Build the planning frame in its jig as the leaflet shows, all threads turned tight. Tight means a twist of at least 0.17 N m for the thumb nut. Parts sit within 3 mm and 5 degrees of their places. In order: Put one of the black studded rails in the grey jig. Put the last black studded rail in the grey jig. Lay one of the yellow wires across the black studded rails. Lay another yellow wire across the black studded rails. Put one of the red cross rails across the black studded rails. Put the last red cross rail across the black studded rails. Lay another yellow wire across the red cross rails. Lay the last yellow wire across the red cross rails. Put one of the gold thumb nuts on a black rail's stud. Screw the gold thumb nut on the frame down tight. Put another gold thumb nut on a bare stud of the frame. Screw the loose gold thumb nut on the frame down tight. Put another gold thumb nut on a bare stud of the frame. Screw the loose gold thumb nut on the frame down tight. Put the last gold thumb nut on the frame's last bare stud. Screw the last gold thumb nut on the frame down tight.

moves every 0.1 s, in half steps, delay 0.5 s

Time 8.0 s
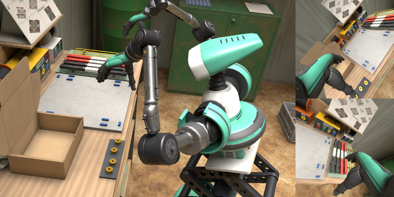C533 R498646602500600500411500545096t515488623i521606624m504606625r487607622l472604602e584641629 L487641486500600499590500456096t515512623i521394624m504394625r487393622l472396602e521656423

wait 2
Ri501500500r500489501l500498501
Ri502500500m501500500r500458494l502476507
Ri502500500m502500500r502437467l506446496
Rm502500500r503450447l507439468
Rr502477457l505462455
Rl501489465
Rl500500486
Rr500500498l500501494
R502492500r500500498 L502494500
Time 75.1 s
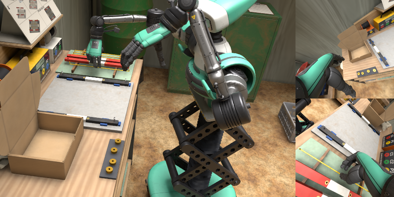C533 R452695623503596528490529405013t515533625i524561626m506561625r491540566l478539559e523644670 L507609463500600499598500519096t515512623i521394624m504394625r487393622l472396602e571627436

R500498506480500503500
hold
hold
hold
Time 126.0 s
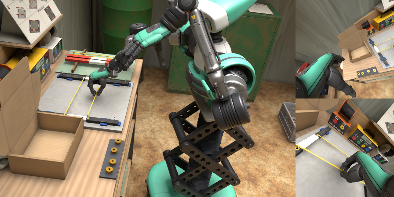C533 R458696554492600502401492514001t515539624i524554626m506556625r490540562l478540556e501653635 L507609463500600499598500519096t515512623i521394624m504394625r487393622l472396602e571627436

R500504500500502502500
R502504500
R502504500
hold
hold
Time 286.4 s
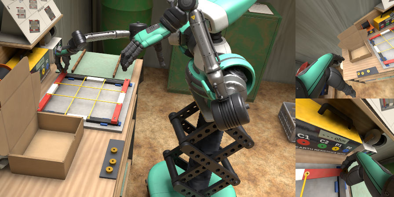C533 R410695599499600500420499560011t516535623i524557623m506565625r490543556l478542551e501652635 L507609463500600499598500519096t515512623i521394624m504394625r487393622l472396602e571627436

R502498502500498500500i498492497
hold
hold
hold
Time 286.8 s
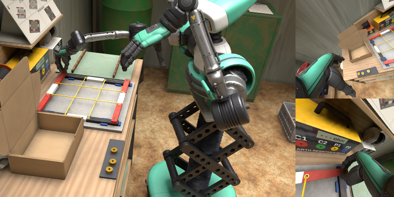C533 R410695599499600499424500564011t515535623i524557623m506566625r490543556l478542551e500652634 L507609463500600499598500519096t515512623i521394624m504394625r487393622l472396602e571627436

hold
R502498500500500500500
hold
Ri498494498m501476488
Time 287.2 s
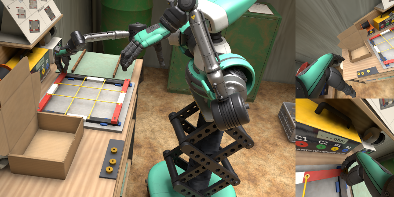C533 R410695599499600499423500564010t514535623i523556623m504566625r490543556l478542551e500652633 L507609463500600499598500519096t515512623i521394624m504394625r487393622l472396602e571627436

hold
R502498500500500500500
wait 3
Rt504525489i499496498m500480491
R502498502t501510497i500498499m500492497
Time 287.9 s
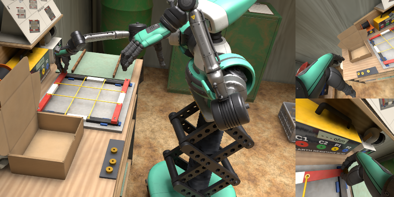C533 R410695598499600500423499563010t514535623i522555623m505566625r490543556l478542551e500652633 L507609463500600499598500519096t515512623i521394624m504394625r487393622l472396602e571627436

R502498504500502500500t500499500i500501500m501500500
Rt500499500i500501500m501501500
Rt500499500i500502500m500501500
Rt500498500i500503500m500501500
Rt501494500i500507501m500504500r500499501l500500501
Rt501492501i500512502m501506500r500498504l500500503
Rt501493501i500513502l500499503
Rt501496501m501501500r500499506l501498505
Ri501502501m501497500l500499503
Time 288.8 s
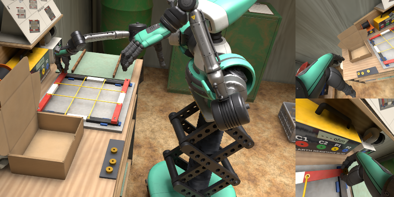C533 R410695598499600500423499564015t513533623i523557623m505569625r490543556l478542551e500652633 L507609463500600499598500519096t515512623i521394624m504394625r487393622l472396602e571627436

Ri501499500m500496500r500500502l500500503
Rm500497500r500500502l500500502
Rr500500502
R502496500
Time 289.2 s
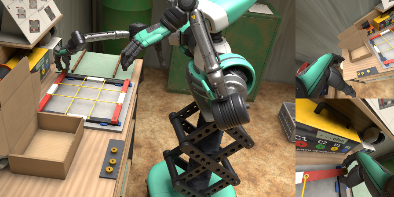C533 R410695599499600500423499564032t514525624i523570625m506574625r490541559l478541554e500652634 L507609463500600499598500519096t515512623i521394624m504394625r487393622l472396602e571627436

R504476496500498500500r500500502l501500501
R509452485500494500500
R525456458500484500500r500499501
R541474433500472498500l500499501
R550486418500464498500
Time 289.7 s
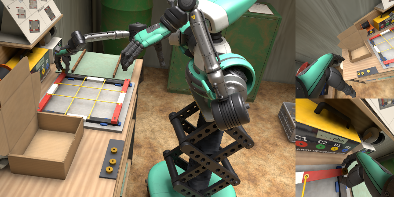C533 R410695599499600500423499564031t515524624i524570625m506570625r490541564l478540558e500652633 L507609463500600499598500519096t515512623i521394624m504394625r487393622l472396602e571627436

R550490414500464500500e500498502
R550492414500464500500
R552492416500464498500
R552492414500464498500
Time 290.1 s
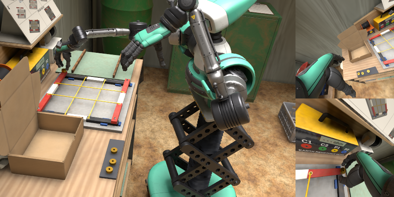C533 R413688594499600499419499559031t515524624i524570625m506570625r490541566l479540559e500650634 L507609463500600499598500519096t515512623i521394624m504394625r487393622l472396602e571627436

R550492416500464500500
R550494416498464500500e495498482
R550494416498464498500
R550494416500464498500
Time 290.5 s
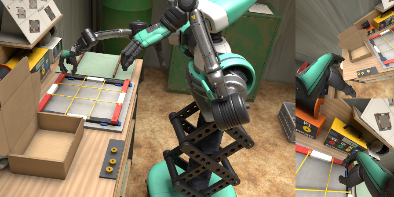C533 R424685576499600500407499536031t515524624i524570625m506570625r490540566l478539560e501650635 L507609463500600499598500519096t515512623i521394624m504394625r487393622l472396602e571627436

R550496414500464500500
R550498416500464500500
R550498416500464500500e495498464
R550498416500464500500e497498462
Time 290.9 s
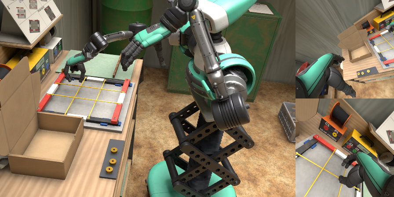C533 R435684558499600500400499509031t515524624i524570625m506570625r490540566l478539560e500651631 L507609463500600499598500519096t515512623i521394624m504394625r487393622l472396602e571627436

R550500416498464500500e497500458
R550502416498464500500e499502456
R550504416500464500500e500502452
R550504416500464500500e502502450
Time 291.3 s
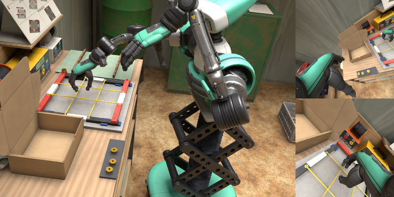C533 R446683539499600500402500482031t515524624i524570625m506570625r490540566l478539560e498652624 L507609463500600499598500519096t515512623i521394624m504394625r487393622l472396602e571627436

R548504418498464500500e504502448
R548506418498464498500
R550506416500464500500
R550508416500464500500
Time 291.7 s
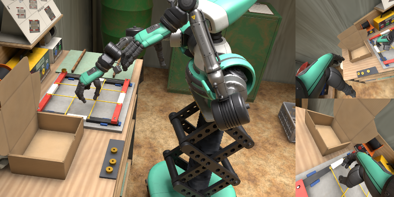C533 R457683521499600500410499456031t515524624i524570625m506570625r490540566l478539560e498651614 L507609463500600499598500519096t515512623i521394624m504394625r487393622l472396602e571627436

R550506416498464500500e514488441
R550506416498464500500e514466443
R548506420498464500500e518456441
R543516429498468500500e522470442
